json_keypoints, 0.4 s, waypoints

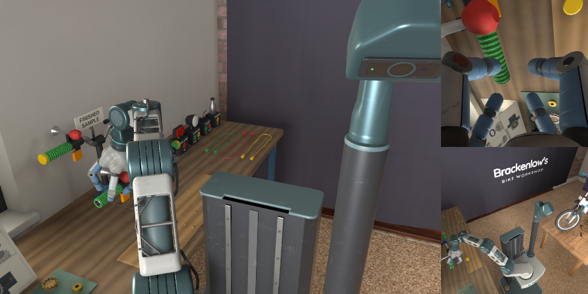R -343 -519 1003, 1 -33 -94, 87 47 -16, 55, tips 0 -37 157, 37 0 157, 0 37 157, -38 0 157. Base. Camera 384 158 1570, -83 -36 -42, -39 92 -2
{"arm": {"points": [-343.6, -479.9, 1116.7, -375.2, -537.2, 1009.4, -310.3, -501.6, 997.4], "thumb": [0.0, -37.2, 157.2], "index": [36.8, 0.0, 156.9], "middle": [0.0, 36.8, 157.0], "ring": [-37.5, 0.0, 156.8]}, "base": [0.0, 0.0, 0.000]}

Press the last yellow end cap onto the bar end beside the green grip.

{"arm": {"points": [-341.9, -435.1, 1114.5, -380.8, -474.1, 1001.3, -305.3, -467.8, 998.6], "thumb": [0.0, -36.7, 156.9], "index": [37.3, 0.0, 157.3], "middle": [0.0, 37.3, 157.4], "ring": [-37.3, 0.0, 157.2]}}
